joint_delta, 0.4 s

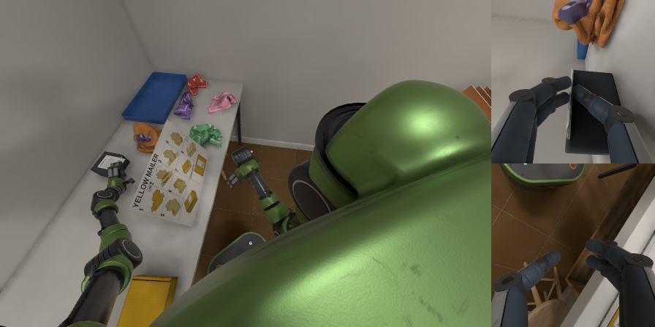R joints 6 -9 111 -10 -100 -96, 401 -204 7, 1 50 -87, 2 87 50, 32, tips 0 -25 146, 12 24 147, -12 24 146. L joints 10 31 43 42 -35 -58, 823 237 72, 94 -35 0, 0 0 -100, 0, tips 0 7 145, 12 -10 147, -12 -11 147. Torso joints 620. Base. Camera 88 -39 829, 40 -30 -86, -59 -80 0

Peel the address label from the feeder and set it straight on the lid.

R500500500500500500501t500500500i500500500m500500500 L500498507495496505500t500488493i500514494m500514494 B500500500
